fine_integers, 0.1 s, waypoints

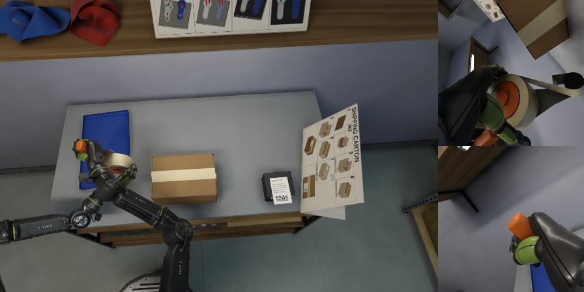R 644 116 325, 39 90 -19, 91 -33 26, 0, tips 15 60 105, 20 37 72, 5 40 65, -10 33 63, -17 25 73. L 606 -3 193, 100 -1 -1, 1 100 -5, 96, tips 15 24 116, 21 -118 116, 4 -119 117, -13 -120 113, -28 -117 93. Base. Camera 168 -369 1237, 44 -3 -90, -6 -100 1
64424,11614,32489,-15609,-13635,-15426,0,1541,6047,10475,2037,3740,7205,550,3987,6540,-1029,3324,6288,-1656,2524,7265,60604,-339,19278,-286,15815,-485,9600,1489,2385,11583,2111,-11756,11643,409,-11933,11746,-1260,-12008,11306,-2823,-11670,9270,0,0,0

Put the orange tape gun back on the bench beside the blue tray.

64373,11611,32538,-15815,-13899,-15252,0,1945,7906,9110,1957,3585,6985,561,4114,5827,-1155,3408,5660,-1518,2537,7308,60887,-358,19266,-278,15800,-503,9600,1480,2539,11478,2107,-11907,11535,409,-12027,11707,-1267,-12004,11312,-2811,-11662,9280,5,-2,0
